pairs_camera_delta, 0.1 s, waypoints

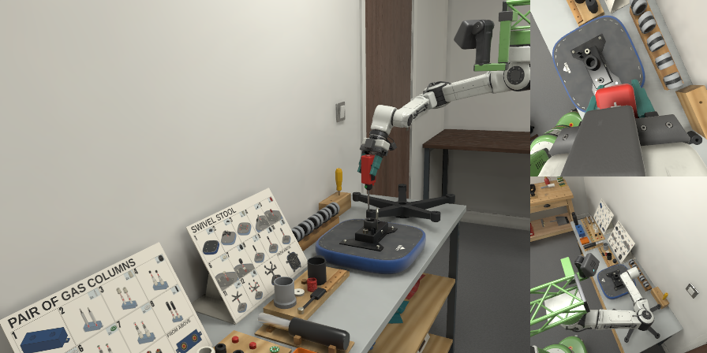R 384 -20 1800, -32 94 -9, -66 -15 74, 46. Base. Camera 729, -6 -97 -25

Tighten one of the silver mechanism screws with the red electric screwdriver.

position x=-1 y=+27 z=-24 rotation rx=-0.4 ry=-0.5 rz=-0.4 grip=-10 | base forward=+0 left=+0 turn_left=+0.0
